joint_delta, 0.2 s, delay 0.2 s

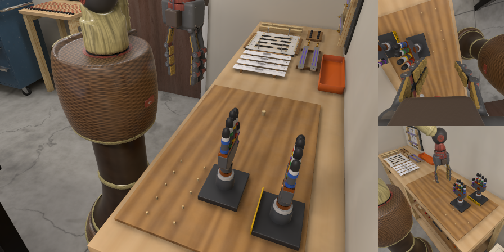R joints 23 -5 33 105 0 48 75, 449 -176 363, 0 0 -100, -99 14 0, 70. Torso joints 416. Base. Camera 783 -794 693, -37 72 -58, 89 46 0

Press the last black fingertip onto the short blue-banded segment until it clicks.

done
